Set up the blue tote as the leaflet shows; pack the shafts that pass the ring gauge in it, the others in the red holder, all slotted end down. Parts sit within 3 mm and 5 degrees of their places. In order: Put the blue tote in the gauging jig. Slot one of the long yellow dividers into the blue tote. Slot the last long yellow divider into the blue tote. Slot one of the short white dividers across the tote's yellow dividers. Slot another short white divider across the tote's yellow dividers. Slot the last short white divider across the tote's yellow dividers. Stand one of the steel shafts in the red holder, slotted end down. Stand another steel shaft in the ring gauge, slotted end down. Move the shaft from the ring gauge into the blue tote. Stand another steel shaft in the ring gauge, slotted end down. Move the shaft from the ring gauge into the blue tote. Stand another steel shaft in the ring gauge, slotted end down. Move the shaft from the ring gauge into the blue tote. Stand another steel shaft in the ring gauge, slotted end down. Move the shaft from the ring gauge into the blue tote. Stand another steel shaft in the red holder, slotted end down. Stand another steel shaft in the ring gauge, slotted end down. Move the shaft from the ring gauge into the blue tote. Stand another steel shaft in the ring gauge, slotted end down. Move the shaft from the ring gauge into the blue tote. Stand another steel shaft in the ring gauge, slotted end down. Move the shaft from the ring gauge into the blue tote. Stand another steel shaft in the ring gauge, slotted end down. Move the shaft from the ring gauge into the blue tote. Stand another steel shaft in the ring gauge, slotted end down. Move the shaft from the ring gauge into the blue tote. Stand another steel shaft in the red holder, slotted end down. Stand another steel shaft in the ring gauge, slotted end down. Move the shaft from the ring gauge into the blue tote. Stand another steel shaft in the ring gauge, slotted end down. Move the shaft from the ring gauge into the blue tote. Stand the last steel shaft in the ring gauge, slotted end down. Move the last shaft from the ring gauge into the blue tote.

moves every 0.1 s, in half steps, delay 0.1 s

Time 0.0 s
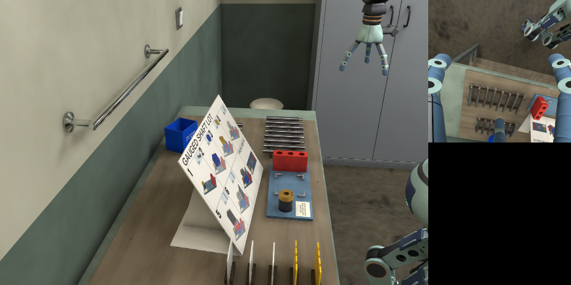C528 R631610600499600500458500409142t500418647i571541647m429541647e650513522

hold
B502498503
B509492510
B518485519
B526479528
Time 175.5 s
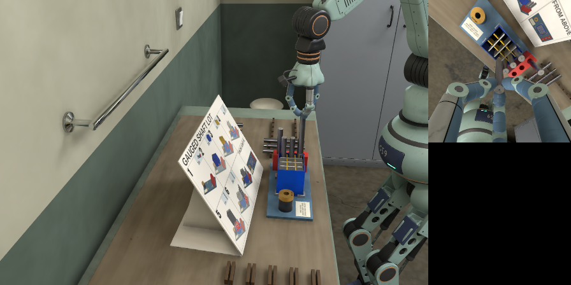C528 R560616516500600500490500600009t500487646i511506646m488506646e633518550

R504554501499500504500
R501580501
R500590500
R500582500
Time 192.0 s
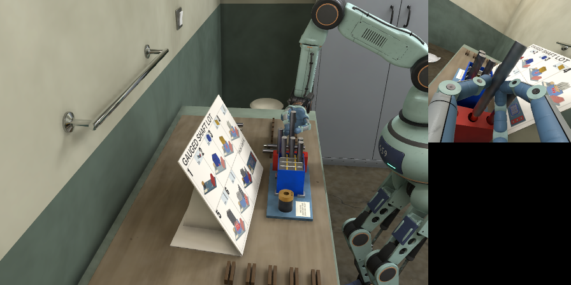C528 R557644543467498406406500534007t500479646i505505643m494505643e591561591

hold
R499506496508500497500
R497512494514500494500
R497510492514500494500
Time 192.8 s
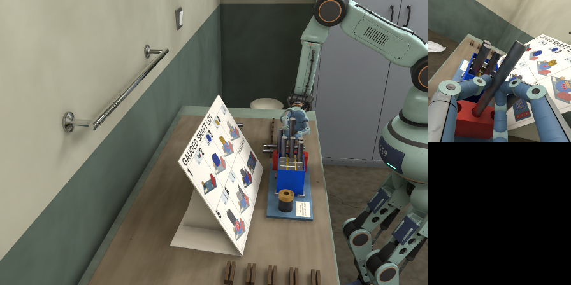C528 R556648541467510406406499533007t500479646i505505643m494505643e593557588

R501506507487500504500
R503510511483500506500
R503510511483500506500
R504506507
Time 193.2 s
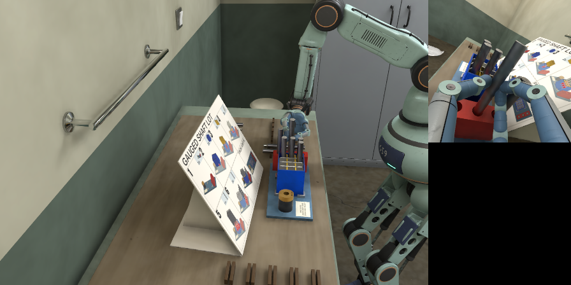C528 R556649542467502406406500533007t500479646i505505643m494505643e590562590

hold
hold
hold
R499504501
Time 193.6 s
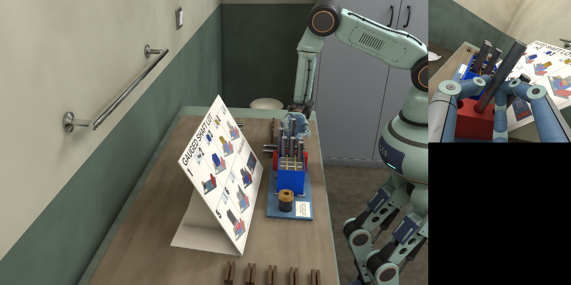C528 R557650543467498406406500533007t500479646i505505643m494505643e589566591

R500510500
R500512500510500496500
R500514500521500493500
R501512501527500490500
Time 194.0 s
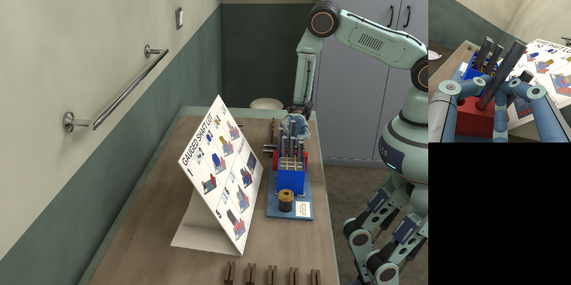C528 R556652543467501406406500533007t500479646i505505643m494505643e589566591

R501512499530500490500
R501512499530500490500
R500512500527500490500
R500508503523500491500
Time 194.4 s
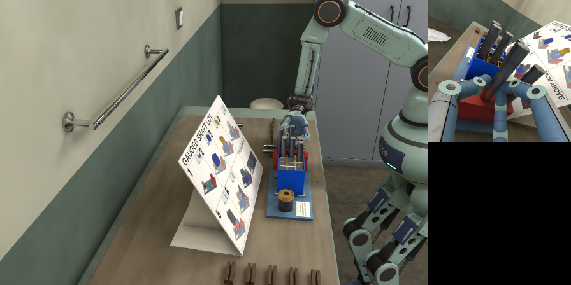C528 R556656543467522408406499534008t500479646i504505643m494505643e593557588

R501504501517500494500
R500502500
R500500500
hold
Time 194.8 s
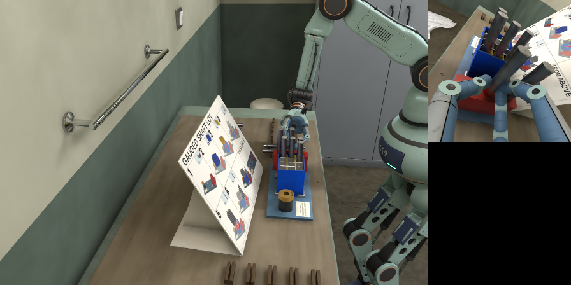C528 R556657543468535412406499534008t500479646i504506643m494506643e595551586

hold
Rt500493500i504499503m498499503
Rt500490500
Rt500488499m498499503
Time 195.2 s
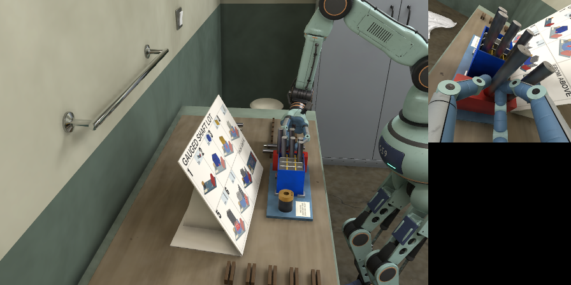C528 R556657543468535412406499534010t500476646i506505645m493505645e595552586

Rt500494500i503499502
Rt500503500i503499502
Rt500507500i503498501
Rt500506500m499500500
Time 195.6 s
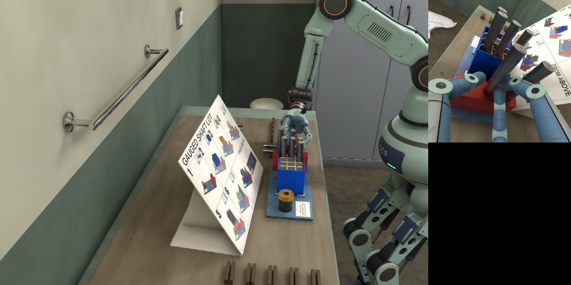C528 R556657543468535412406499534017t500471646i509506648m492505647e596551586

Ri501497499
Ri499497498m498500500
Ri498497498m499500500
Ri497497498
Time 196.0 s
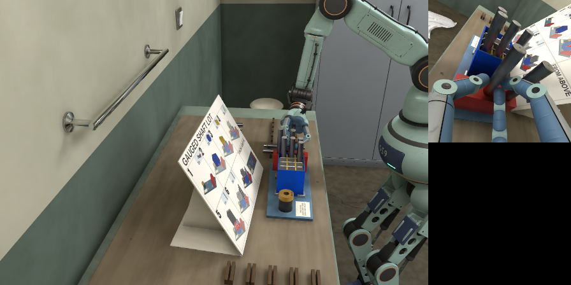C528 R556657543468535412406499534014t500475646i509505647m491505646e596551586

Rt500502500m501500500
Rt500504500i497497499
Rt500505499i497498499
Rt500506499
R501502499t500505498
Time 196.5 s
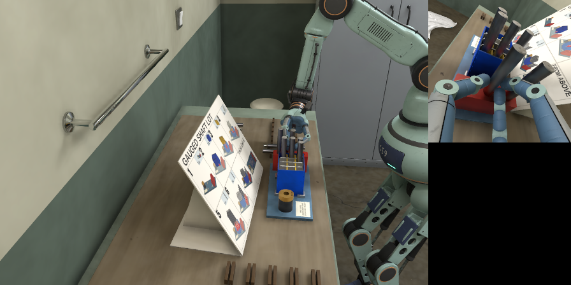C528 R557657543468535412406499534013t500476646i508505647m491505647e596551586

Rm500499500
Rt500503497i498495499m500498500
hold
hold
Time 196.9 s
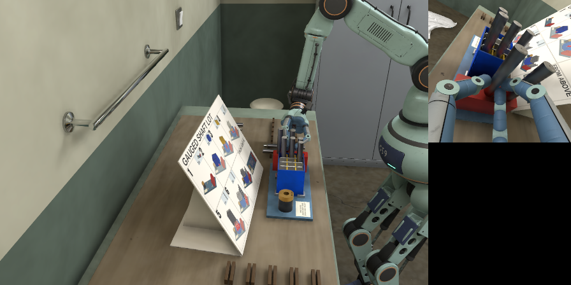C528 R557657543468535412406499534012t500478645i508506647m492506647e596551586

R507488518t500499501i500500499m500499500
R514476540503500500500t500500501m500501500
R516474547514506511500t500497501i502502500m498502500
R513480541530510524500t500493501i514508500m487508500
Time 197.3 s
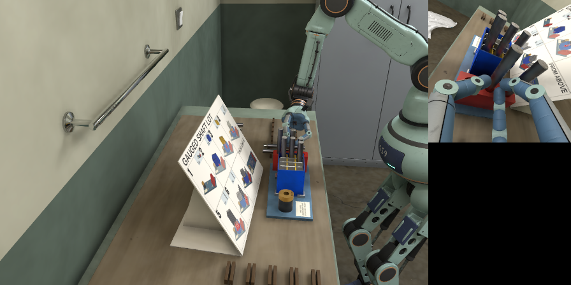C528 R558655547468535412406499534011t500478645i507505646m492505647e598549588

R507492527541508530500t500495501
R501502516550504532500t500500501
R499508507552498532500
R497508506555492530500
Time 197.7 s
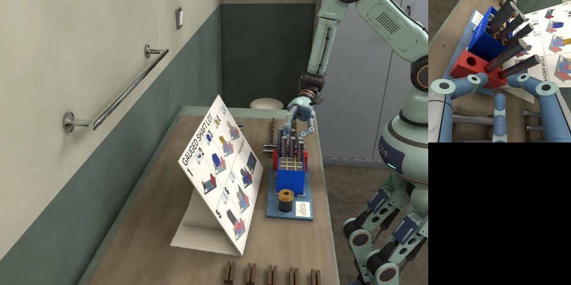C528 R559653554454550426411470534032t500473646i519512646m481512647e607538586

R497508506555488527500
R497510506555486524500
R499510507557482520500
R497510508557478517500
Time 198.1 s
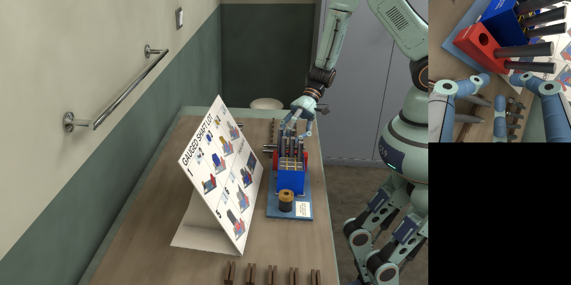C528 R559656556447566446419442509034t500475646i521513646m479513647e613531578

R497510508557476514500
R497508511558474510500
R500506514557472506500
R501506516555470501500
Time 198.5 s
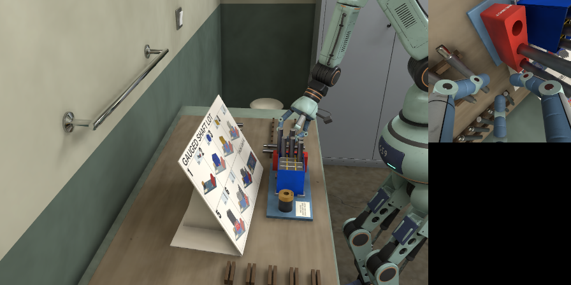C528 R558658559447579468427439468034t500475646i521513646m479513647e617526570

R500504517554468497500
R499502518551468491500
R499500516541472490500
R500498511530478490500
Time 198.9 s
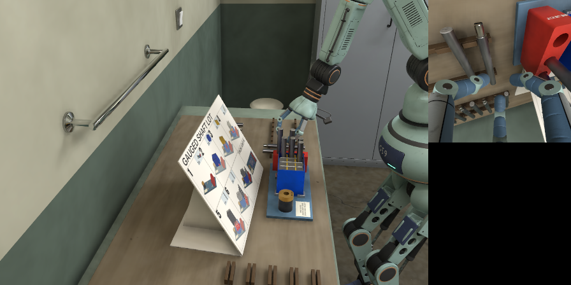C528 R559659563454588490439460432034t500475646i521513646m479513647e621524565

R499498510524482490500
R499498513523480489500
R499496516524474482500
R496494518525470474500
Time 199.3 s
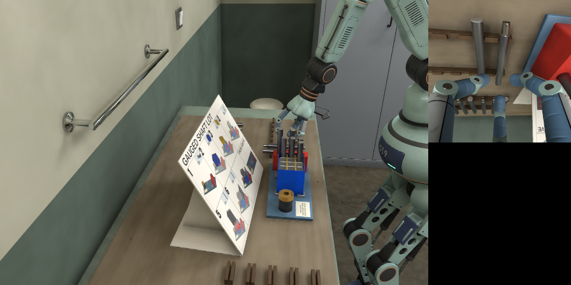C528 R559659566462593501449480417034t500475646i521513646m479513647e621523563

R497496520520468469500
R499500518510466465500
R499504518500468466500
R496512516491472469500
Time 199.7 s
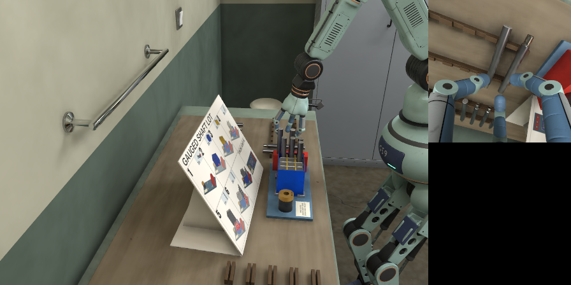C528 R559659570482598507468501405034t500475646i521513646m479513647e619525563

R497528511491480477500
R499538504494488486500
R501524501
R500508500
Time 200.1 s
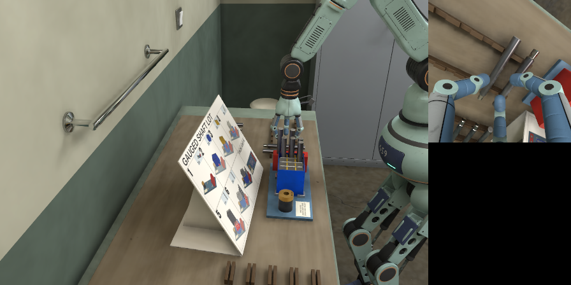C528 R559664572499600500484500401034t500475646i521513646m479513647e611531566

hold
hold
hold
hold
R500498503
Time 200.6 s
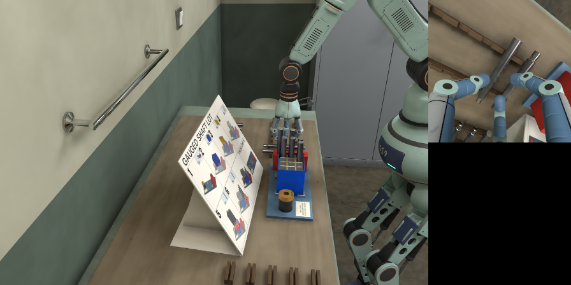C528 R559665572500600500484500401034t500475646i521513646m479513647e610531566

hold
hold
R499504499
R499520499
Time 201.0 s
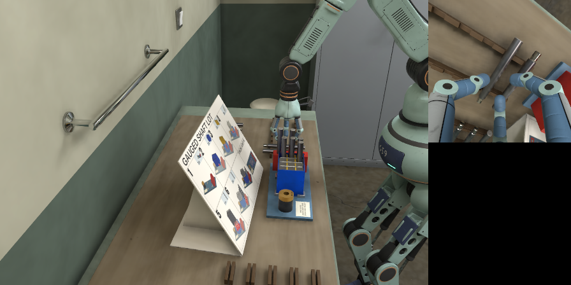C528 R559665572500600500484500401034t500475646i521513646m479513647e610531566

R499536499
R500542500
R500536500
R500522500
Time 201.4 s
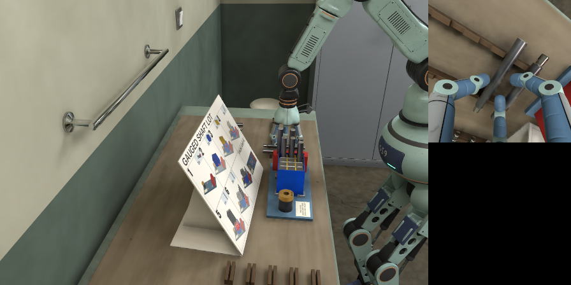C528 R559672572500600500484500401034t500475646i521513646m479513647e606535566

hold
hold
hold
R503500500t500504500i496497500m505497499
hold
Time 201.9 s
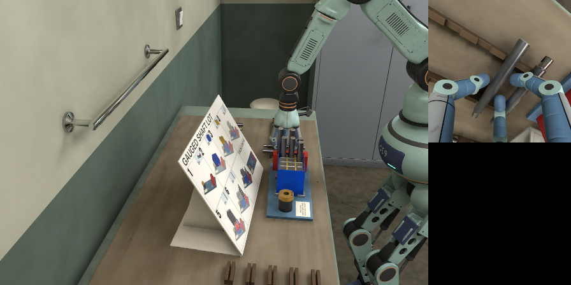C528 R559674572500600500484500401034t500475646i521513646m479513647e604537566

R501500499t500504500m505497500
Rt500504500i496498500m504497500
Rt500504500i496498500m503498500
Rt500499500i496498500m504497500
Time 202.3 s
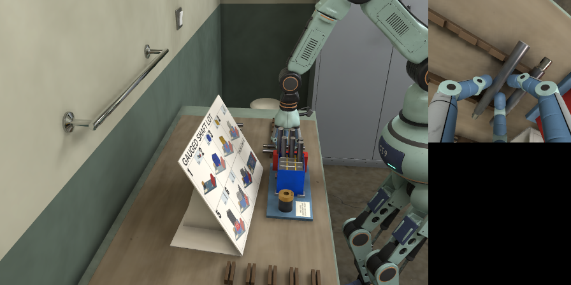C528 R560674572500600500484500401024t500479646i517510646m484510647e604537566

Ri496497500m500499500
R500502500i496497500
Ri496497500m499500500
Ri495497500
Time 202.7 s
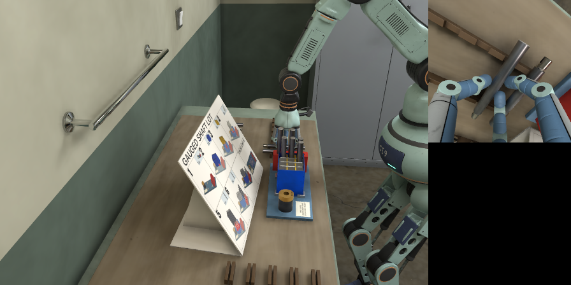C528 R560674572500600500484500401020t500478647i513508647m485509647e604537566

Ri495496500
Ri495496499
Ri494495499
Rt500504499i493495496m505497498
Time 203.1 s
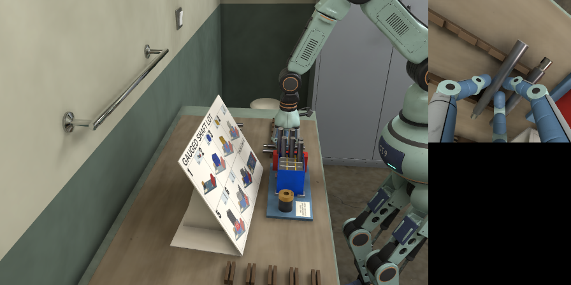C528 R560674572500600500484500401018t500477647i510507648m485509647e604537566

Rt500514494i483489488m517490490
Rt500523489i474484478m526485482
Rt500525487i474482476m525485481
R500498500
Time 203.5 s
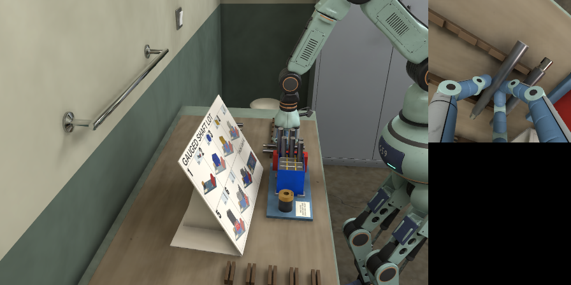C528 R560674572500600500484500401008t500479646i503505645m492505643e604537566

hold
Rt500524487i476483478m522487483
hold
R500494500
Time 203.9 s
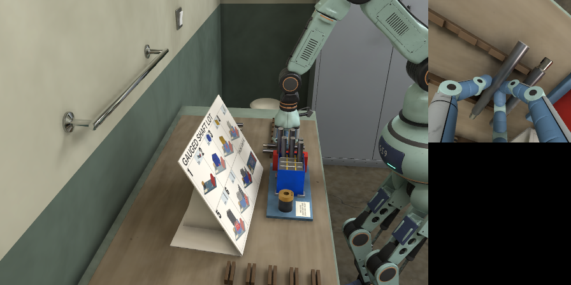C528 R560674572500600500484500401007t500479646i503505645m493505643e604537566

R500472500
R501444499500502503500
R501416484499514513500
R501396467496526527500
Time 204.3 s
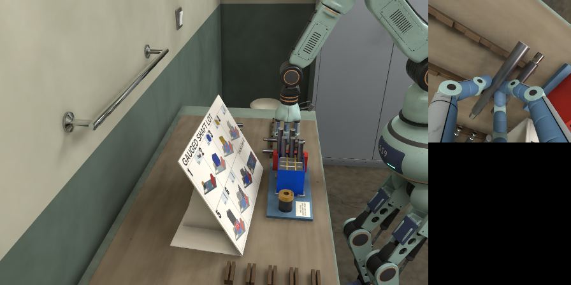C528 R559666571497600500482500402007t500479646i503505645m493505643e608533566

R503396452490534535500
R503402441486542540500
R498412436480546540500
R497420432475544537500
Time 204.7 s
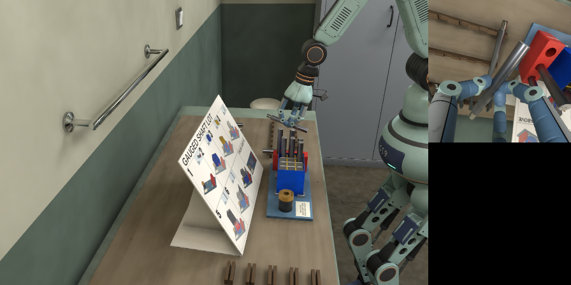C528 R559644560470595497458484411007t500479646i503505645m493505643e630518562

R496426431470544535500
R494434426465542533500
R491442421462540530500
R488450415456540527500
